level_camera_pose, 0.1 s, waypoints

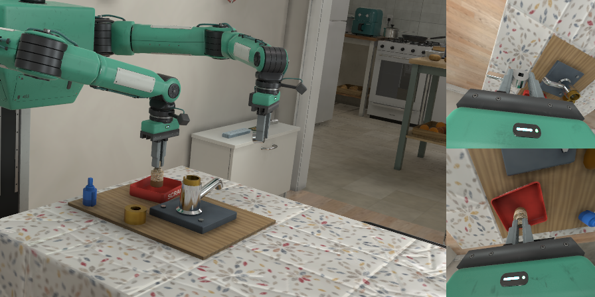R -132 496 1623, 0 100 0, -57 0 -82, 9. L 147 394 1639, 0 100 0, -35 0 -94, 33. Base. Camera 595, 3 26 97, 100 -10 0
R467624656500600500443500418009 L537599660500600500465500406033 B500500500

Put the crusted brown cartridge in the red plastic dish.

R467628656500600500444500417000 L537598660500600500465500406000
